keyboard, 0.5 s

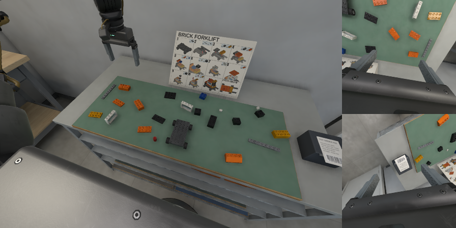R 616 266 68, -11 95 29, -86 -23 45, 110. L -196 315 537, 0 100 0, -94 0 33, 110. Base. Head 19 52. Camera 584, 0 78 62, 100 0 0

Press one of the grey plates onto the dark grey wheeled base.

R> a10 f33 w9 i10 q3 j7
